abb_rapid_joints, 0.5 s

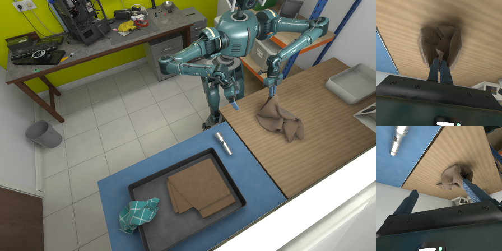R joints 107 76 -94 118 105 -68 -13, 435 -252 278, 31 42 -85, -82 58 -1, 110. L joints 109 18 -111 113 78 -73 101, 438 34 176, 38 3 -92, -6 100 1, 7. Torso joints 406. Base. Camera 910 -745 1021, -50 21 -84, 44 90 -4
T_ROB_R: MoveAbsJ [107.0,76.2,-94.4,118.4,105.4,-68.0,-13.0], vmax, fine, tool0;
T_ROB_R: g_MoveTo 110.0;
T_ROB_L: MoveAbsJ [108.6,18.3,-111.4,113.2,77.6,-72.8,100.9], vmax, fine, tool0;
T_ROB_L: g_MoveTo 6.7;
Set_torso [406.3];
Set_base [0.0,0.0,0.0];

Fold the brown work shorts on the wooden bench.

T_ROB_R: MoveAbsJ [107.7,73.6,-94.1,114.2,107.5,-75.0,-17.2], vmax, fine, tool0;
T_ROB_L: MoveAbsJ [101.2,17.4,-113.9,115.4,75.1,-70.1,102.9], vmax, fine, tool0;
T_ROB_L: g_MoveTo 7.7;
